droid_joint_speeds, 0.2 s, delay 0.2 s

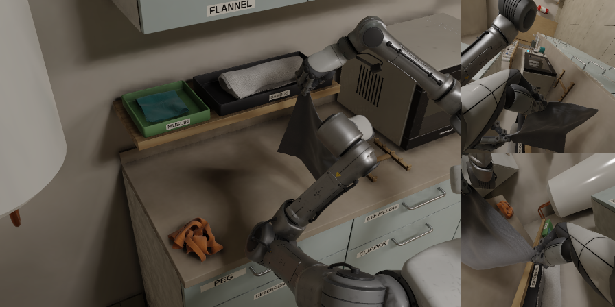R joints 92 27 -42 65 97 -72 -57, 772 69 326, 43 22 -88, -27 96 11, 0, tips 19 52 134, 27 59 137, 7 51 136, -12 51 132. L joints 55 15 -20 136 37 -107 -14, 576 28 266, 65 2 -76, -24 96 -17, 0, tips 18 -48 135, 27 -54 136, 5 -54 136, -11 -52 132. Torso joints 663. Base. Camera -330 543 996, 78 -18 -61, -23 -97 -1

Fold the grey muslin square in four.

[-0.05, -0.05, -0.03, 0.04, -0.02, 0.06, 0.13, 1.00, 0.000, 0.000, 0.000, 0.000, 0.000, 0.000, 0.000, 0.000, 0.000, 0.000, 0.000, 0.000, 0.07, 0.13, 0.17, 0.00, 0.42, -0.06, 0.26, 0.99, 0.000, 0.000, 0.000, 0.000, 0.000, 0.000, 0.000, 0.000, 0.000, 0.000, 0.000, 0.000, 0.004, 0.000, 0.000, 0.00]
